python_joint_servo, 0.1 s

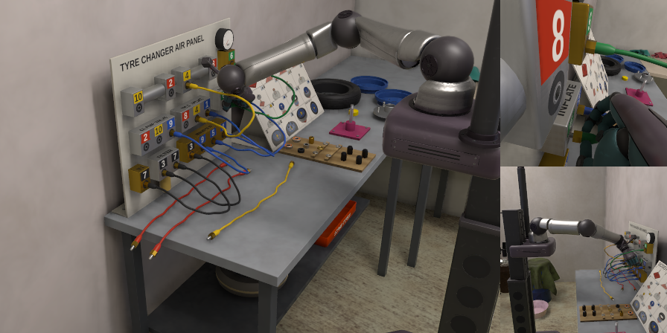R joints 30 89 69 74 46 -93 -25, 706 -107 992, 49 -20 -85, -12 -98 17, 1, tips 13 35 105, 19 57 107, 7 45 62, -10 43 56, -22 42 51. Torso joints 842. Base. Camera -173 1310 1616, 44 -78 -45, -87 -50 1
arm.servo_j([0.528, 1.561, 1.206, 1.295, 0.803, -1.632, -0.429])
arm.gripper.move(0.001)
arm.move_thumb(0.013, 0.035, 0.105)
arm.move_index(0.019, 0.057, 0.107)
arm.move_middle(0.007, 0.045, 0.062)
arm.move_ring(-0.010, 0.043, 0.056)
arm.move_little(-0.022, 0.042, 0.051)
torso.move(0.842)
base.move(0.000, 0.000, 0.000)

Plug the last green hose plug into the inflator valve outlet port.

arm.servo_j([0.497, 1.565, 1.208, 1.233, 0.804, -1.608, -0.455])
arm.gripper.move(0.000)
arm.move_thumb(0.018, 0.048, 0.098)
arm.move_index(0.021, 0.044, 0.099)
arm.move_little(-0.021, 0.041, 0.052)
